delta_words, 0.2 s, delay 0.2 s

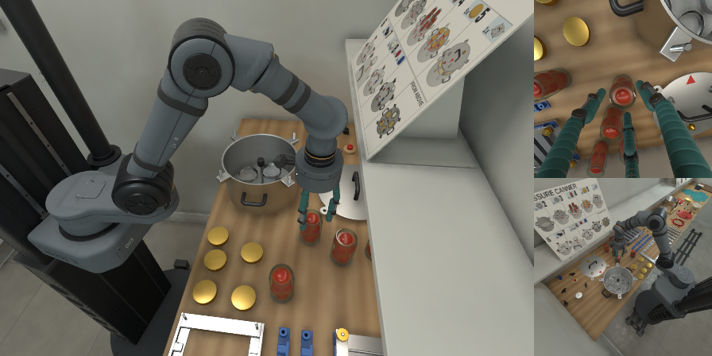R 93 608 457, 0 100 0, -34 0 94, 68. Base. Camera 712, -3 72 70, 100 4 0

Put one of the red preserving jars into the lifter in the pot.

R down 4 tipaway 0 B500500500
